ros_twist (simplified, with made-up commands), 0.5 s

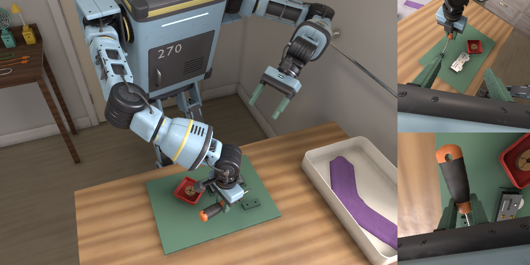R 578 -129 82, 2 -5 -100, -100 -6 -2, 25. L 459 90 296, 18 -74 -65, -97 -24 1, 80. Base. Camera 993 -451 942, -61 35 -72, 51 86 -1

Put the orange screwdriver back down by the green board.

right_twist: {linear: {x: 0.044, y: -0.009, z: -0.062}, angular: {x: 0.08, y: 0.06, z: -0.37}}
right_gripper: {position: 0.000}
left_twist: {linear: {x: 0.000, y: 0.000, z: 0.000}, angular: {x: 0.00, y: 0.00, z: 0.00}}
left_gripper: {position: 0.080}
cmd_vel: {linear: {x: 0.000, y: 0.000}, angular: {z: 0.000}}
